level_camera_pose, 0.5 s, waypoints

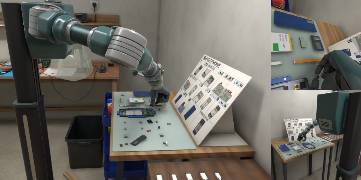R 108 431 982, -9 100 1, 55 4 83, 3, tips 18 33 104, 19 59 106, 6 43 73, -10 40 65, -21 39 59. Base. Camera 1306, 1 33 94, 100 -2 0
R527608495491600501555504583003t500500500i500500500m500500500r500500500l500500500 B500500500

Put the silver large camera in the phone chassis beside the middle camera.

R533611496495600502532500595009t500497502i499505502m500500501r500500501l500501501
